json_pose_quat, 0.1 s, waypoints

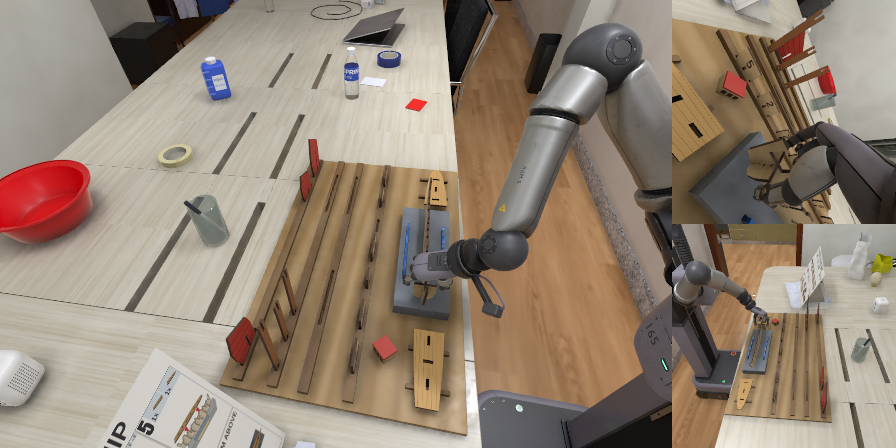R 433 -127 103, -1 -27 -96, 100 1 -1, 38, tips 13 4 104, 12 73 106, 5 37 55, -9 35 49. Base. Camera 495 294 711, 17 -66 -73, -98 -20 -5
{"arm": {"position": [0.433, -0.127, 0.103], "rotation": [0.092, 0.698, 0.703, -0.099], "gripper": 0.038, "thumb": [0.013, 0.004, 0.104], "index": [0.012, 0.073, 0.106], "middle": [0.005, 0.037, 0.055], "ring": [-0.009, 0.035, 0.049]}, "base": [0.000, 0.000, 0.000]}

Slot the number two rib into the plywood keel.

{"arm": {"position": [0.432, -0.127, 0.103], "gripper": 0.041, "thumb": [0.012, 0.002, 0.104], "index": [0.012, 0.076, 0.106], "middle": [0.005, 0.037, 0.057], "ring": [-0.009, 0.034, 0.053]}}
